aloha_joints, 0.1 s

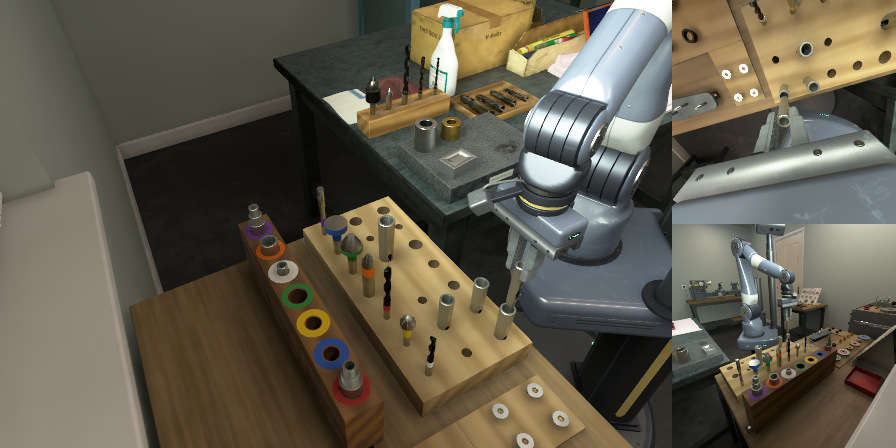R joints -56 3 110 0 67 20, 224 241 998, 1 0 -100, 58 -81 0, 17. Torso joints 460. Base. Camera 387 722 1506, 15 -73 -67, -99 -15 -6
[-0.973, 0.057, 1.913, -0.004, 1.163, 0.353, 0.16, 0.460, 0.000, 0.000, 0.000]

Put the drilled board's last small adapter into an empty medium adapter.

[-0.972, 0.059, 1.914, -0.004, 1.160, 0.351, 0.08, 0.460, 0.000, 0.000, 0.000]
